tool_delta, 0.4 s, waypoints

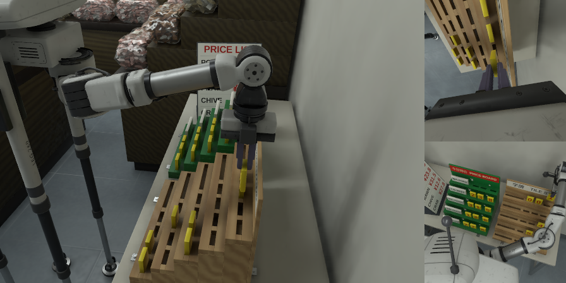R 86 430 588, 1 100 -1, 99 -1 -11, 11. Base. Camera 783, 2 54 84, 100 -3 0

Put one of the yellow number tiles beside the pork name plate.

R646501494500500500489
